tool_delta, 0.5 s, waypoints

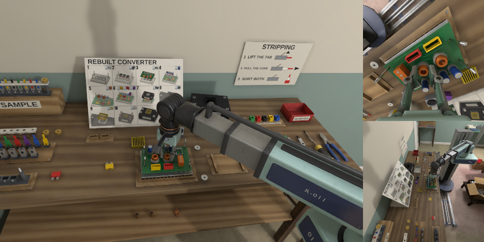R 10 684 608, 0 100 1, -93 0 36, 24. Base. Camera 753, 6 64 76, 100 -9 0

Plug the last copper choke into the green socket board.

R500500494501500500476 B500500500
